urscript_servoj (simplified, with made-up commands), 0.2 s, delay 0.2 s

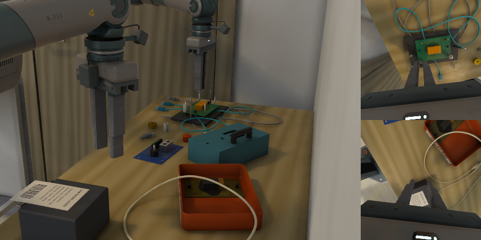R joints 92 40 -82 111 95 -98 8, 561 -186 142, -1 0 -100, 89 -46 -1, 42. L joints 110 74 -114 107 94 -84 25, 517 498 83, 0 0 -100, -11 -99 0, 13. Torso joints 682. Base. Camera 944 -843 466, -32 88 -34, 94 35 2
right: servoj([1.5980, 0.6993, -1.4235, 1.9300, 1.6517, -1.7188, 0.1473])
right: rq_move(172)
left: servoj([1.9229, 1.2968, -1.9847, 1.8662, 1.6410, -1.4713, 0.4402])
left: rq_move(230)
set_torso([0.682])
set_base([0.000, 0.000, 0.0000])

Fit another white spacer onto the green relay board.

left: servoj([1.9023, 1.2955, -1.9884, 1.8662, 1.6294, -1.4488, 0.4422])
left: rq_move(238)
set_base([0.000, 0.000, -0.0001])
